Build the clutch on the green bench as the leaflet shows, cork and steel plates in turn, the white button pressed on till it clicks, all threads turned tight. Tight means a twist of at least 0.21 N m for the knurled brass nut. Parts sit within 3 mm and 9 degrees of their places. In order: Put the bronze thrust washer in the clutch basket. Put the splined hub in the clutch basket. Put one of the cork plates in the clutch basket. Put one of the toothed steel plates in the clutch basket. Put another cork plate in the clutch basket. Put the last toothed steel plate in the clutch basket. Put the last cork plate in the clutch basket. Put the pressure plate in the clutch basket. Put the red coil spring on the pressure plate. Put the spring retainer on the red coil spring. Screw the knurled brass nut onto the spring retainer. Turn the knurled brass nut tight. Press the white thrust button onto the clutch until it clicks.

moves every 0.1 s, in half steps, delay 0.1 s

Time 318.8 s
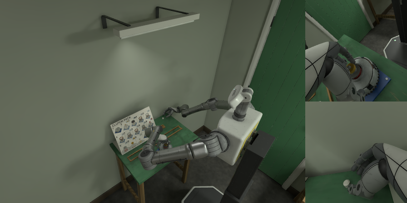C537 R531832626428560464456501590032t515527634i526575635m507575635r489544571e638755576 L517817506500600500407500464044t513488629i518402631m507453580r489457571e489739417

L467500466501460502500i499512499
L468500489500460500500i498504500
L478500514500460500500i499497500
L502498527500460500500i499495500
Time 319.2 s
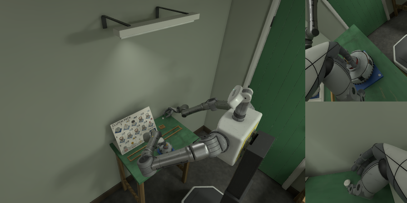C537 R530832625429560464456501590032t515527634i526575635m507575635r489544571e638755576 L512818501500600500418500443038t513488629i518416630m507453580r489457571e488737406

L527500526501462502500
L536498520501476502500i500498500
L531498516
L531500512i500495501
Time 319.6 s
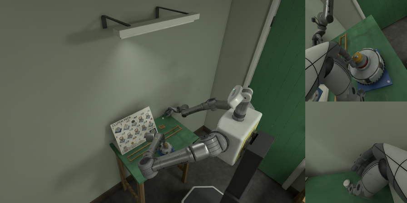C537 R531832626429560464456501590032t515527634i526575635m507575635r489544571e638755576 L513817507500600500437500422038t513488629i516414630m507453580r489457571e489740405

L532502506
L534500498i502494500
L533500489
L528500481
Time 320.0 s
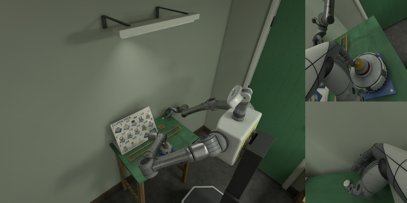C537 R530832626429560464456501590032t515527634i526575635m507575635r489544571e638755576 L517818509500600500438500421041t513488629i514409631m507453580r489457571e490743407

L518500475i503504500
L508502474i502506500
L500502474500498500500i501508500
L498502471500484500500i500510500
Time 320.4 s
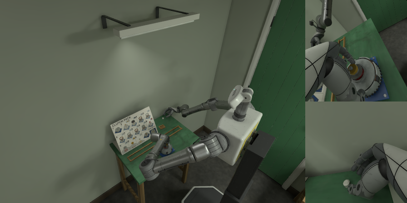C537 R531832626428560464456501590032t515527634i526575635m507575635r489544571e638755576 L522817506500600500438500422044t513488629i517403630m507453580r489457571e491743404

L501500467500470500500i499512500
L497502457498462501500i499513500
L488502453499460503500i499512500
L478500471501460502500i498504500
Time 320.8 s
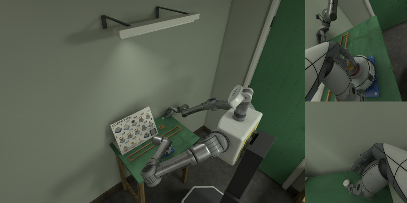C537 R531832626428560464456501590032t515527634i526575635m507575635r489544571e638755576 L522817501500600500449500414041t513488629i519409631m507453580r489457571e494746394

L473500498500458500500i499496500
L487500522500458500500i499494500
L509500537501462502500
L517500536499476503500
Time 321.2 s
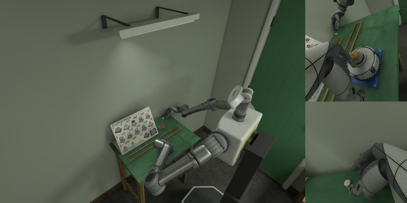C537 R530832625429560464456501590032t515527634i526575635m507575635r489544571e638755576 L517818498501600500480500402039t513488629i516412631m507453580r489457571e500754387

L516498530
L517500525i500496500
L522500521i501495500
L529500524
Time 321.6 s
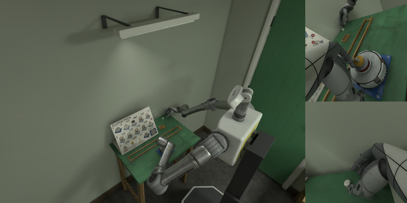C537 R530832625429560464456501590032t515527634i526575635m507575635r489544571e638755576 L519818504500600500492500400039t513488629i515414630m507453580r489457571e503761392

L532498525
L524498516i503501501
L509498506i501501500
Li500502500
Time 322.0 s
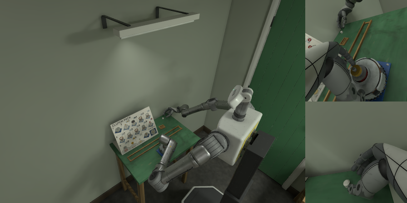C537 R531832626429560464456501590032t515527634i526575635m507575635r489544571e638755576 L524818509500600500491500400041t513488629i517409630m507453580r489457571e505764397

hold
Li499501500
L503498498
hold
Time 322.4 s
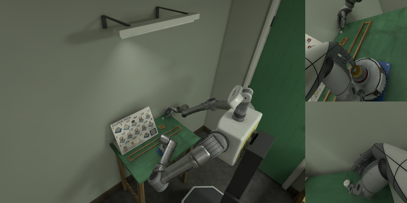C537 R531832626429560464456501590032t515527634i526575635m507575635r489544571e638755576 L523818509500600500491500400040t513488629i517410630m507453580r489457571e505764398

hold
hold
L508498483
L516498469502500499500
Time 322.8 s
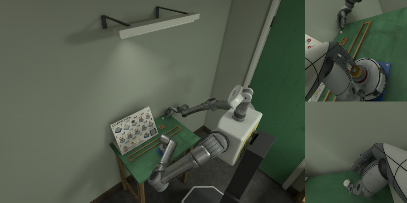C537 R531832626429560464456501590032t515527634i526575635m507575635r489544571e638755576 L524818509500600500491500400040t513488629i516410630m507453580r489457571e505764398

L518498468
L514500473i501505500
L509500473500496500500i501509500
L506500468500492500500i500511500
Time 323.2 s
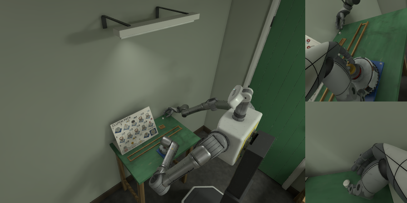C537 R531832626428560464456501590032t515527634i526575635m507575635r489544571e638755576 L527818504500600501491501400044t513488629i517403631m507453580r489457571e506765393

L501500460500490500500i499512500
L494500452500488500500i499510499
L474500465500488500500i499504500
L458500488500490500500i500497500
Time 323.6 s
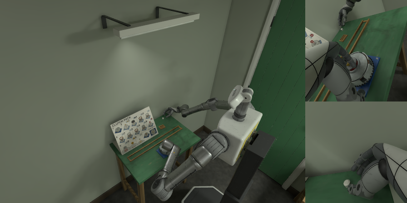C537 R531832625429560464456501590032t515527634i526575635m507575635r489544571e638755576 L527818497500600501497501400038t513488629i516415630m507453580r489457571e509765385

L463500520498490501500i500495500
L485500540498490501500i500496500
L502498541
L508498533
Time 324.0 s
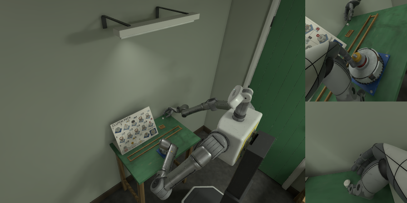C537 R530832625429560464456501590032t515527634i526575635m507575635r489544571e637755576 L520818499500600500504500400039t513488629i516414630m507453580r489457571e509765387

L514498527i501493501
L521498522i501493501
L528498518i502494500
L532498511i503498500
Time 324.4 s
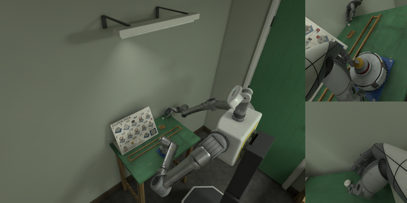C537 R530832625429560464456501590032t515527634i526575635m507575635r489544571e638755576 L521818505500600500506500400042t513488629i514407631m507453580r489457571e509768392

L531498500i503502500
L526498493i503505500
L521500485i502507500
L516500481500500500500i501508500
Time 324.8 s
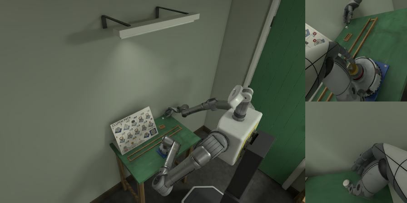C537 R531832626428560464456501590032t515527634i526575635m507575635r489544571e638755576 L527818506500600500505500400043t513488629i517404630m507453580r489457571e511770394

L513500476500496500500i500509500
L513500471500492500500i499511500
L510500459500490500500i499511500
L503500451500488500500i499509499
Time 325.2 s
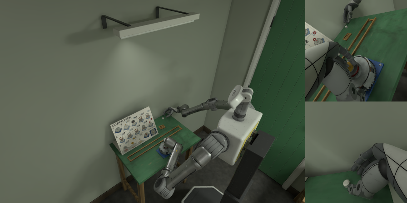C537 R531832626428560464456501590032t515527634i526575635m507575635r489544571e638755576 L530818502500600500509500400040t513488629i518410631m507453580r489457571e513772390

L479500461500488500500i499501500
L459500483500490500500i499496500
L462500514500490500500
L480498536500490500500i499497500e489506540
